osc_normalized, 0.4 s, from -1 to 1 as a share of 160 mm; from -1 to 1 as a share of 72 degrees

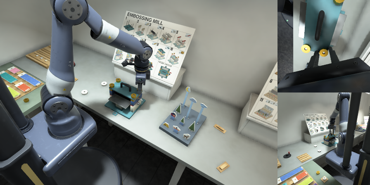R 395 -192 113, 0 1 -100, 86 52 0, 35. Base. Camera -202 -535 702, 65 38 -66, 54 -84 5

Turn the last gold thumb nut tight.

[0.000, 0.000, 0.000, 0.000, 0.000, 0.000, 0.73, 0.000, 0.000, 0.000]
